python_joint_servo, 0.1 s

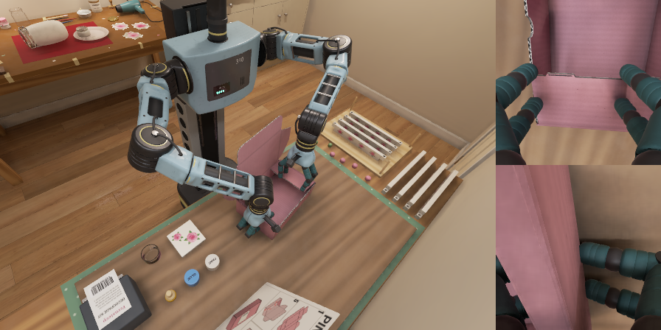R joints 93 38 -115 88 -86 66 -43, 508 -191 4, 0 1 -100, 4 -100 -1, 3, tips 18 -13 107, 19 6 105, -19 11 106, -19 -8 106. L joints 105 17 -110 89 -78 63 -101, 497 -12 119, 12 -17 -98, -98 -17 -9, 72, tips 19 44 131, 19 -44 131, -19 -44 131, -19 45 131. Torso joints 619. Base. Camera 741 -486 782, -45 45 -77, 65 76 6
right.servo_j([1.616, 0.664, -2.014, 1.533, -1.509, 1.152, -0.759])
right.gripper.move(0.003)
right.move_thumb(0.018, -0.013, 0.107)
right.move_index(0.019, 0.006, 0.105)
right.move_middle(-0.019, 0.011, 0.106)
right.move_ring(-0.019, -0.008, 0.106)
left.servo_j([1.825, 0.289, -1.917, 1.553, -1.365, 1.108, -1.771])
left.gripper.move(0.072)
left.move_thumb(0.019, 0.044, 0.131)
left.move_index(0.019, -0.044, 0.131)
left.move_middle(-0.019, -0.044, 0.131)
left.move_ring(-0.019, 0.045, 0.131)
torso.move(0.619)
base.move(0.000, 0.000, 0.000)

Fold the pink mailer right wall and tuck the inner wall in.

right.servo_j([1.603, 0.661, -2.024, 1.533, -1.525, 1.136, -0.736])
right.gripper.move(0.000)
right.move_thumb(0.018, -0.001, 0.099)
right.move_index(0.019, -0.005, 0.094)
right.move_middle(-0.019, -0.006, 0.093)
right.move_ring(-0.019, 0.006, 0.093)
left.servo_j([1.835, 0.123, -1.969, 1.437, -1.392, 1.227, -1.725])
left.move_thumb(0.019, 0.044, 0.132)
left.move_ring(-0.019, 0.044, 0.131)
torso.move(0.618)
